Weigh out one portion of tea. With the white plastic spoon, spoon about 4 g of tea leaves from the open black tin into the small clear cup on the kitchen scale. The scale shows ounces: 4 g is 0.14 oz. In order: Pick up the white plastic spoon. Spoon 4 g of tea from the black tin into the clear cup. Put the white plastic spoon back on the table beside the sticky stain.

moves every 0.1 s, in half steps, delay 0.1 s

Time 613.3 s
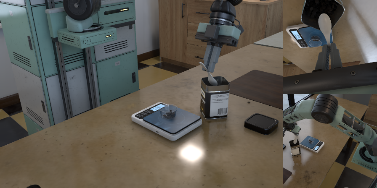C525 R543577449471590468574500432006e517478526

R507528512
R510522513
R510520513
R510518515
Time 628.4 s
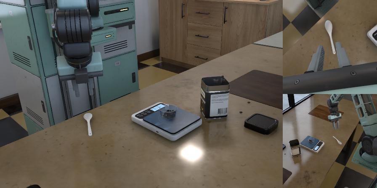C525 R454585442491591541598500521027e452470476

hold
hold
hold
hold
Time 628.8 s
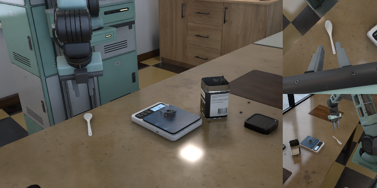C525 R454585442491591541598500521027e452470476

done
